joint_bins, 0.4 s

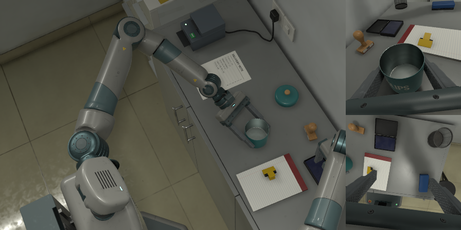R joints 120 24 -106 68 -64 98 -139, 698 -190 299, 0 0 -100, 0 -100 0, 128. L joints 100 52 -123 111 -53 9 -44, 637 122 48, 35 -77 -53, -91 -42 1, 86. Torso joints 649. Camera 200 -524 1864, 10 43 -90, 90 -42 -11

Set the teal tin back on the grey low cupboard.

128 128 128 128 128 128 128 255 125 128 130 127 128 128 126 150 128
